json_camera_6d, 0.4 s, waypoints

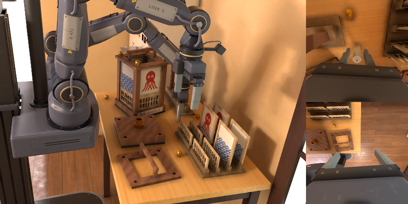R 97 -17 933, -7 89 44, 32 44 -84, 110. L 129 44 1514, -6 89 45, 8 45 -89, 42. Base. Camera 756, 6 -89 -44
{"right": {"position": [0.097, -0.017, 0.933], "rotation": [0.944, -0.088, 0.319, 0.324, 0.440, -0.837], "gripper": 0.110}, "left": {"position": [0.129, 0.044, 1.514], "rotation": [0.995, 0.019, 0.095, 0.076, 0.451, -0.889], "gripper": 0.042}, "base": [0.000, 0.000, 0.000]}

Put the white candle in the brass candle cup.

{"right": {"position": [0.097, -0.017, 0.933], "rotation": [0.944, -0.089, 0.319, 0.324, 0.439, -0.838], "gripper": 0.110}, "left": {"position": [0.128, 0.044, 1.514], "rotation": [0.994, 0.024, 0.108, 0.086, 0.447, -0.891], "gripper": 0.000}, "base": [0.000, 0.000, 0.000]}
